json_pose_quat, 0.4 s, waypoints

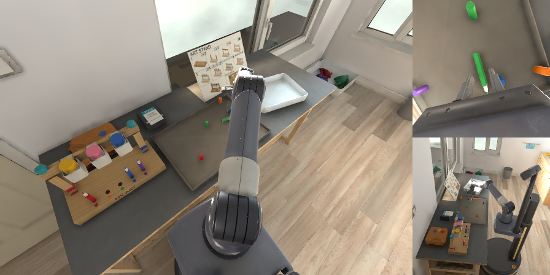R 552 -377 57, 0 26 -97, 100 1 0, 36. Base. Camera 5 114 784, 51 -31 -80, -52 -86 0
{"arm": {"position": [0.552, -0.377, 0.057], "rotation": [0.093, -0.698, -0.704, -0.091], "gripper": 0.036}, "base": [0.000, 0.000, 0.000]}

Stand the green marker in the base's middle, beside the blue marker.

{"arm": {"position": [0.553, -0.375, 0.057]}}
